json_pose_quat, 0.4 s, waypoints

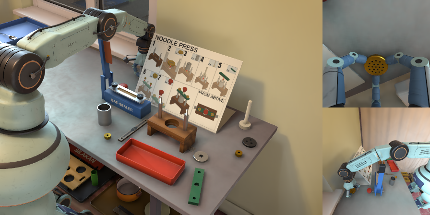R 662 93 743, -1 -1 -100, 89 45 -1, 47, tips 0 -32 136, 27 15 132, -28 15 132. Base. Camera -452 -803 1586, 67 47 -58, 60 -80 5
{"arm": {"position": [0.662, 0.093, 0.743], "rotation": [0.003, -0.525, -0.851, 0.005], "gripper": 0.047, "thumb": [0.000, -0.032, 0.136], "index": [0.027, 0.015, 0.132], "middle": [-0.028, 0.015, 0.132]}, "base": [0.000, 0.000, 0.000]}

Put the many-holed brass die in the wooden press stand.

{"arm": {"position": [0.664, 0.093, 0.767], "rotation": [0.001, -0.525, -0.851, 0.003], "gripper": 0.032, "thumb": [0.000, -0.010, 0.126], "index": [0.000, 0.001, 0.114], "middle": [0.000, 0.000, 0.113]}}
